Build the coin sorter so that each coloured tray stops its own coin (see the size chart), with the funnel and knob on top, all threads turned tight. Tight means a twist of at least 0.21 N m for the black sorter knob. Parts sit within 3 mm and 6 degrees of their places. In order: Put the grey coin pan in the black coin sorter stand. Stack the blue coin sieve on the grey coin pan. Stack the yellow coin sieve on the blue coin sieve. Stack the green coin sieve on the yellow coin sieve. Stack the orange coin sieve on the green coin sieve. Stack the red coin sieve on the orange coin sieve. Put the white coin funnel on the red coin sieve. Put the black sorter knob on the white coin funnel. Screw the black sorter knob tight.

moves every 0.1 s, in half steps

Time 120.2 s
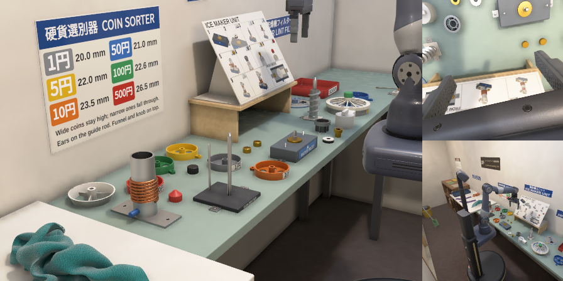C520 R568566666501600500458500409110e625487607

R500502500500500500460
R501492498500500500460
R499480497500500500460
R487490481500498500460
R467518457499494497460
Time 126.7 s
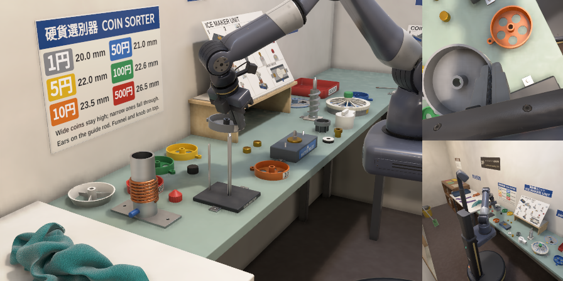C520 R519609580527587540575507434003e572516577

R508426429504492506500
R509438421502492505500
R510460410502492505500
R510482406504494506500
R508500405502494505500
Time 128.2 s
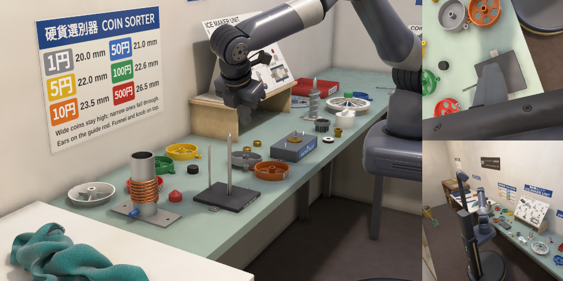C520 R521598550518587545579514441000e579515561

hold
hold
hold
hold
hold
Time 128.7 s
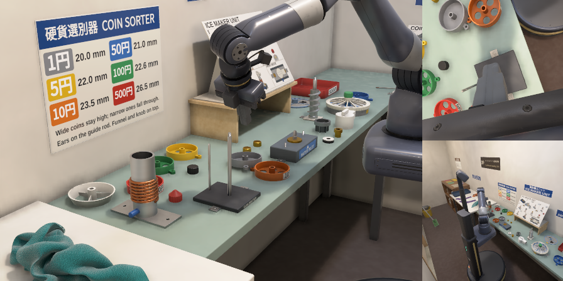C520 R521598550518587545579514441000e579515561

hold
hold
hold
R503488503500500500528
R502478510500502500500
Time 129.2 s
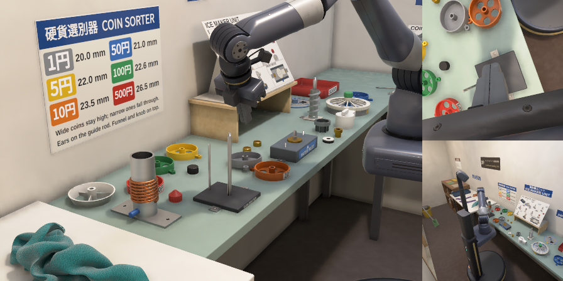C520 R521597550518587545579514441000e579515561

R497488536500514500500
R494506561500530500500
R495520566501550498500
R494528557499564497500
R493532550499570497500
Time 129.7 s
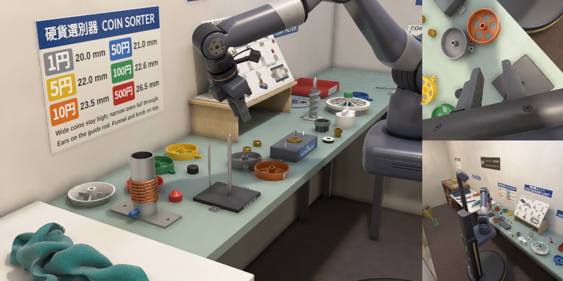C520 R519600564536587533548513413028e573517570

R496530549501572498500
R496528547498572499500
R496528547498572499500
R496530547498572499500
R497530545498572499500
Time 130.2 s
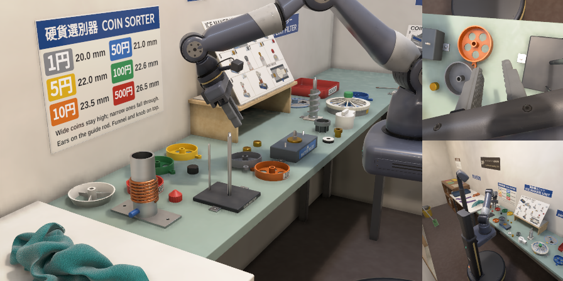C520 R517608577550586501480512403028e565523584

R497528545498570499500
R496528547498570499500
R497528549497572501500
R496528547497572501500
R496528547499572502500
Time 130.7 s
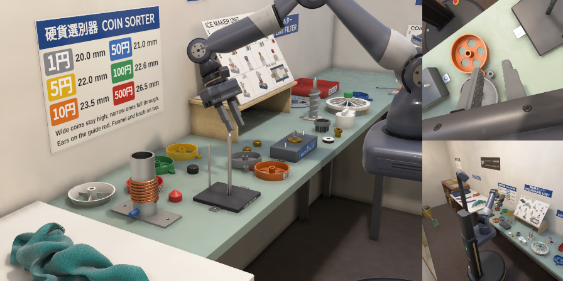C520 R516616590539586467423511437028e565523600

R497528545499572502500
R497528545497572501500
R496528547497572501500
R496528547499570502500
R496528547499572502500
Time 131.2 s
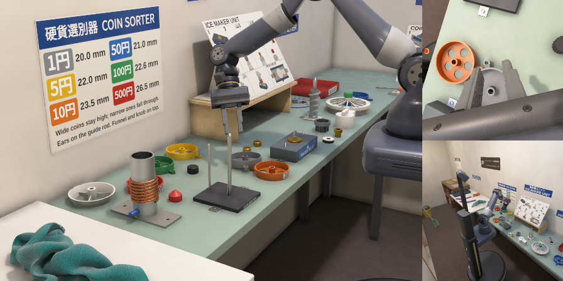C520 R515623602508586449401510501028e571519613

R496528547499570502500
R496532547501572503500
R495538550501564503500
R497542551501554503500
R498540539501532503500
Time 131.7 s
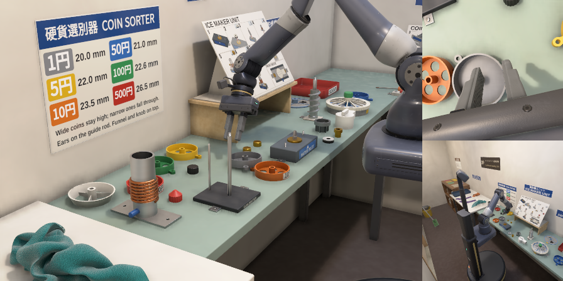C520 R514633616477586453418509557028e576517621

R500530520499512502500
R501518507500502500500
hold
hold
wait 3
R501500498
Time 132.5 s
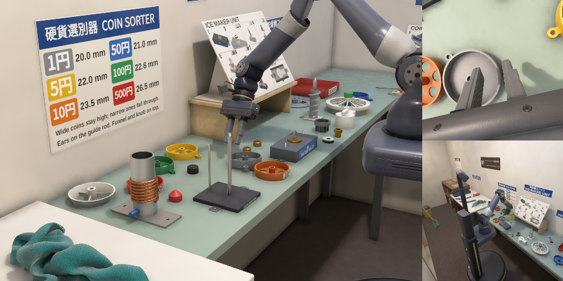C520 R513636617476585454419509558028e575519623

hold
hold
hold
R503512499
R503526497
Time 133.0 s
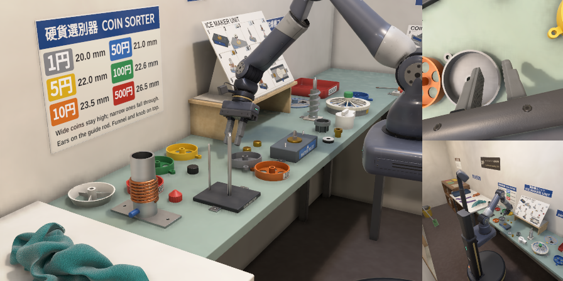C520 R513638617476585454419509558028e574520623

R503540499
R503546499
R503540499
R502530501
R502516501
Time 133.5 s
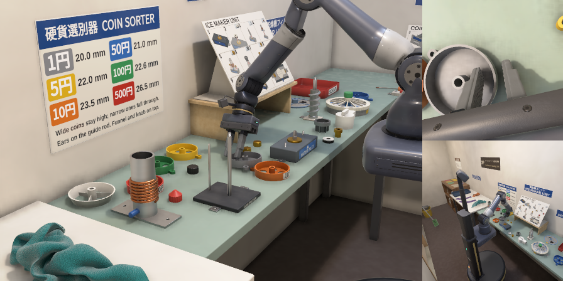C520 R514648617476585454419509558028e570526625

hold
hold
R502500501500502500472
hold
hold
hold
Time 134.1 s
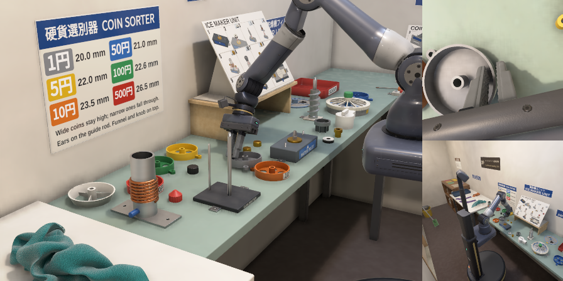C520 R514648617476585454420509559009e570526625

hold
hold
hold
hold
R501486498
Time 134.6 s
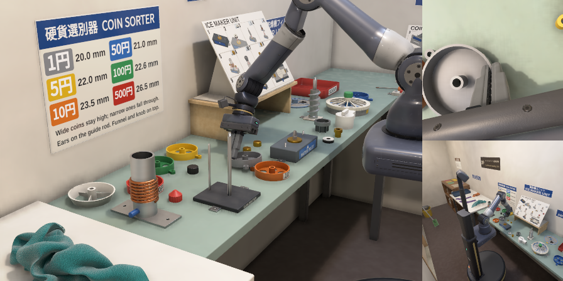C520 R514648617476585454420509559002e570526625

R501468494500496500500
R496450479500482500500
R491438461500466500500
R488444449500446500500
R490458440501432498500
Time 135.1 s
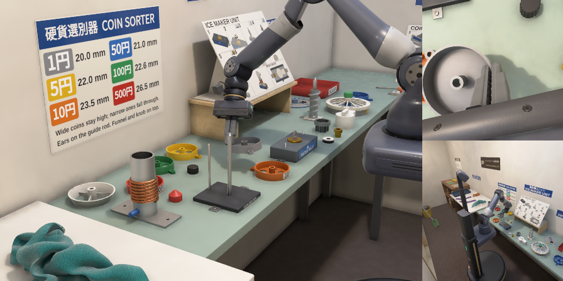C520 R511633607492586449405509530002e571521619

R493466438501426498500
R499470440501426498500
R502472442500426500500
R506472443500426500500
R510472443501426498500
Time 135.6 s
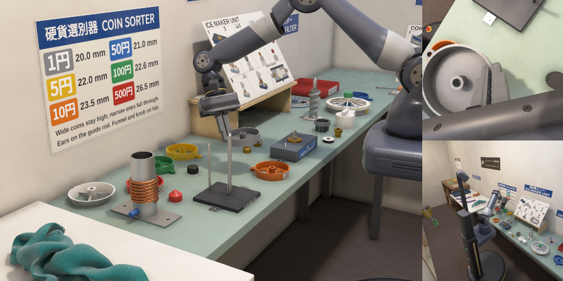C520 R511625591528586457409510460002e564526607

R513472447503428499500
R517472448502426501500
R521472453500426500500
R522472455500426500500
R523470460502428501500
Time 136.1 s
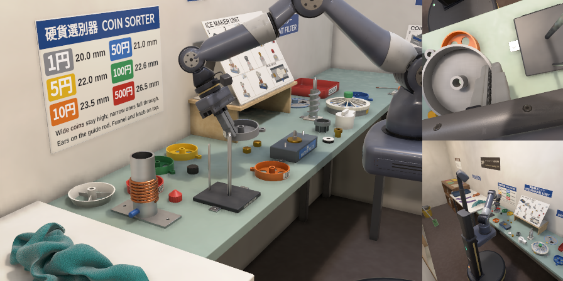C520 R515617577548587487457510410002e562527591

R525470463502426501500
R527472468502426501500
R526472472502426501500
R526472477502426501500
R524472480500426500500
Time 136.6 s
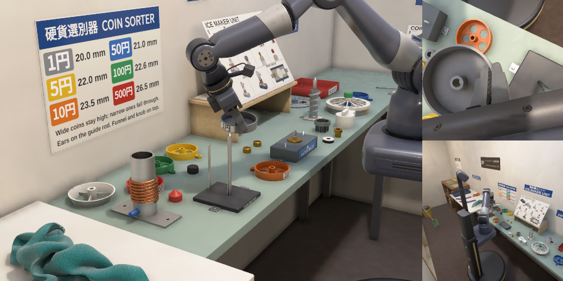C520 R521608569544587523527511404002e568521577

R522472481500426500500
R520474485501428503500
R518474489501426503500
R513474491499426502500
R510476492499426502500
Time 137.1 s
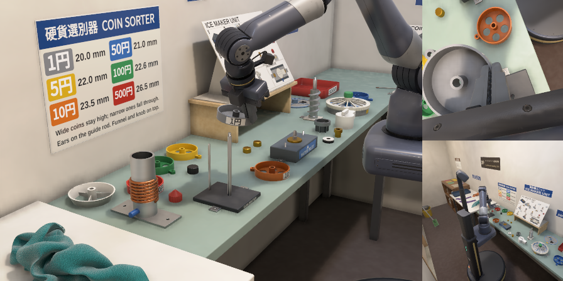C520 R525601565518587545583512445002e581510569

R505478494499426502500
R501480494500426500500
R497484492500426500500
R494490489499426502500
R488500479499430502500
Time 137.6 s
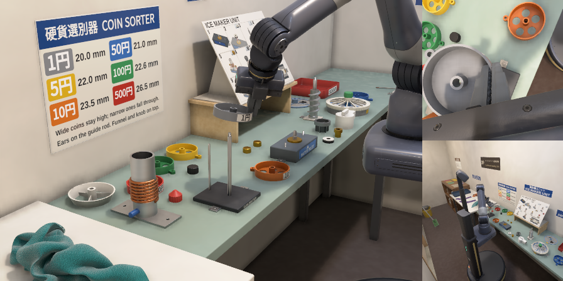C520 R524597562483588545598512513002e595499570

R485512469499438502500
R487520470497460501500
R493522477498482499500
R497514488
hold
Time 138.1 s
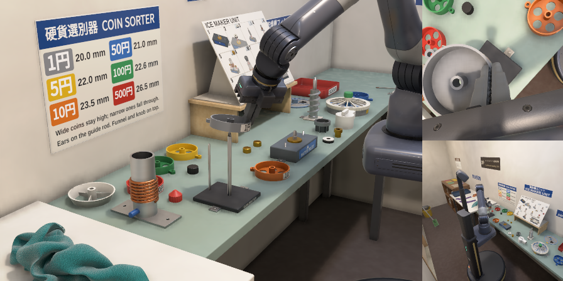C520 R521601556473588539592512538002e596499568

R502502501499500502500
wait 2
R501500503
hold
R500500504
hold
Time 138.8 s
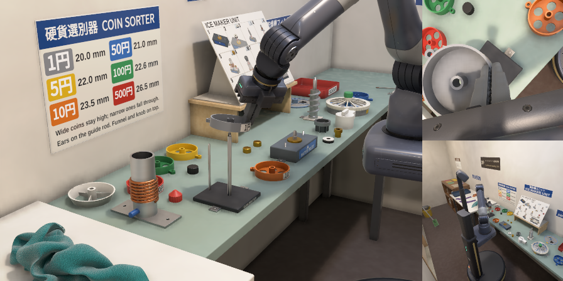C520 R521601557472588539592512538002e596499569

hold
hold
R501512503
R503524503
R503528503
R504526502
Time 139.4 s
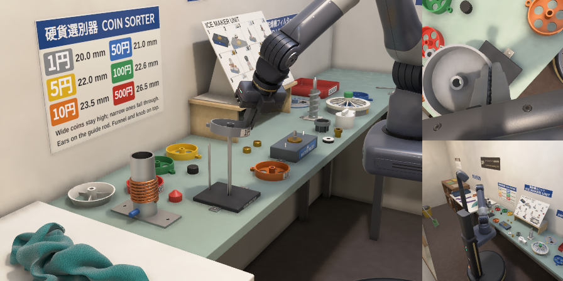C520 R521605557472588539592512538002e595500568

R502518501502500496500
R500508500503500493500
hold
hold
R502502501
